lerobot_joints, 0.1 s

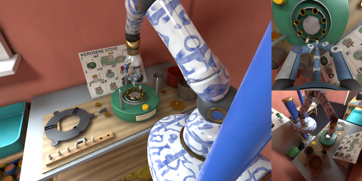R joints -36 36 -43 101 29 55 -30, 524 32 947, 0 0 -100, 98 18 0, 5, tips 0 -10 146, 9 5 146, -9 5 146. Torso joints 539. Base. Camera -107 336 1366, 73 -36 -58, -46 -89 -3
{"j1.pos": -35.9, "j2.pos": 35.7, "j3.pos": -43.1, "j4.pos": 101.1, "j5.pos": 29.1, "j6.pos": 55.1, "j7.pos": -29.6, "grip.pos": 3, "thumb_x.pos": 0.0, "thumb_y.pos": -9.6, "thumb_z.pos": 146.2, "index_x.pos": 9.5, "index_y.pos": 5.5, "index_z.pos": 145.9, "middle_x.pos": -9.1, "middle_y.pos": 4.9, "middle_z.pos": 146.2, "t1.pos": 539.3, "forward.pos": 0.0, "left.pos": 0.0, "turn_left.pos": 0.0}

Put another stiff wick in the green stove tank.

{"j1.pos": -35.5, "j2.pos": 36.1, "j3.pos": -42.5, "j4.pos": 101.6, "j5.pos": 29.6, "j6.pos": 54.1, "j7.pos": -30.0, "grip.pos": 0, "thumb_x.pos": 0.0, "thumb_y.pos": 0.3, "thumb_z.pos": 140.9, "index_x.pos": -3.5, "index_y.pos": -1.9, "index_z.pos": 137.6, "middle_x.pos": 3.9, "middle_y.pos": -2.3, "middle_z.pos": 137.9, "t1.pos": 539.3, "forward.pos": 0.0, "left.pos": 0.1, "turn_left.pos": 0.0}
